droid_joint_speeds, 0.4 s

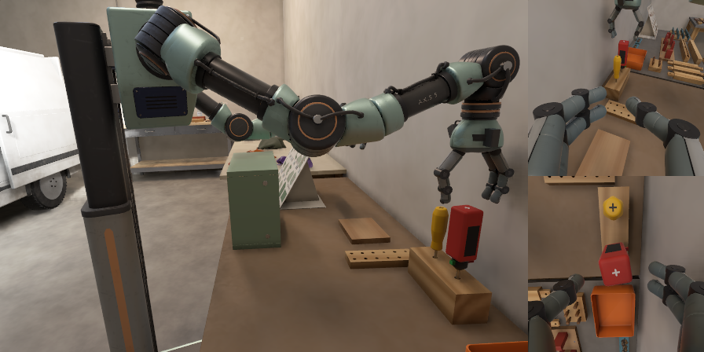R joints 47 31 61 22 -111 2, 588 -491 253, 0 0 -100, 95 -30 0, 73, tips 0 -46 146, 12 45 147, -12 45 146. L joints 42 -13 60 57 -89 14, 617 -94 301, 0 -93 -38, -100 0 0, 22, tips 0 20 146, 12 -19 147, -12 -18 146. Torso joints 775. Base. Camera 24 -895 458, 32 91 -25, 94 -34 -4

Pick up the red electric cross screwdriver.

[-0.12, -0.04, -0.15, -0.01, 0.27, -0.03, 0.42, 0.000, 0.000, 0.000, 0.000, 0.000, 0.000, 0.000, 0.000, 0.000, 0.00, 0.00, 0.00, 0.00, 0.00, 0.00, 0.83, 0.000, 0.000, 0.000, 0.000, 0.000, 0.000, 0.000, 0.000, 0.000, 0.000, 0.000, 0.000, 0.000]
